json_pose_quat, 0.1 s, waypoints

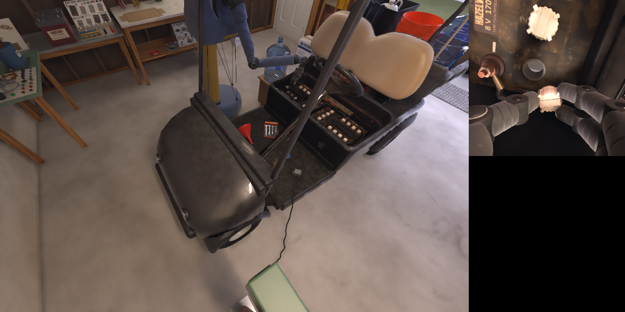R 614 -630 542, -3 16 -99, -98 -20 0, 20, tips 0 -20 176, 15 22 178, -15 23 178. Base. Camera -934 -1977 1822, 29 51 -81, 87 -50 0
{"arm": {"position": [0.614, -0.630, 0.542], "rotation": [0.050, -0.772, 0.630, 0.062], "gripper": 0.020, "thumb": [0.000, -0.020, 0.176], "index": [0.015, 0.022, 0.178], "middle": [-0.015, 0.023, 0.178]}, "base": [0.000, 0.000, 0.000]}

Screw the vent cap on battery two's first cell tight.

{"arm": {"rotation": [0.051, -0.769, 0.635, 0.061], "gripper": 0.005, "thumb": [0.000, 0.004, 0.164], "index": [0.015, 0.001, 0.170], "middle": [-0.015, 0.003, 0.170]}, "base": [0.000, 0.000, 0.001]}
